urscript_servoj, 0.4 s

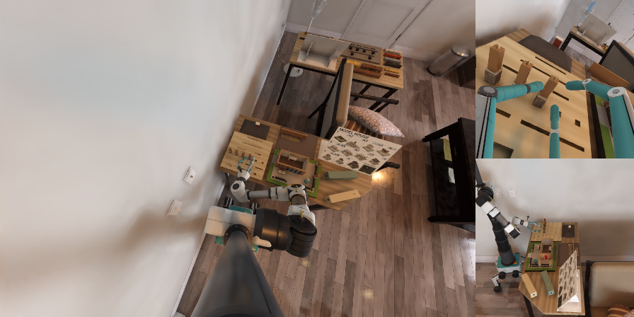R joints 36 19 -112 97 -33 -100 -152, 472 4 82, 92 -14 -37, -15 -99 0, 42, tips 0 -27 199, 24 14 200, -24 14 199. Torso joints 510. Base. Camera 29 7 1213, 35 7 -93, 20 -98 0
servoj([0.6249, 0.3280, -1.9543, 1.6866, -0.5841, -1.7397, -2.6553])
rq_move(194)
set_thumb([0.000, -0.027, 0.199])
set_index([0.024, 0.014, 0.200])
set_middle([-0.024, 0.014, 0.199])
set_torso([0.510])
set_base([0.000, 0.000, 0.0000])

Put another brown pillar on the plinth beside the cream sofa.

servoj([0.6278, 0.3244, -1.9524, 1.6729, -0.5792, -1.7242, -2.6503])
set_thumb([0.000, -0.028, 0.199])
set_base([0.000, 0.000, 0.0003])
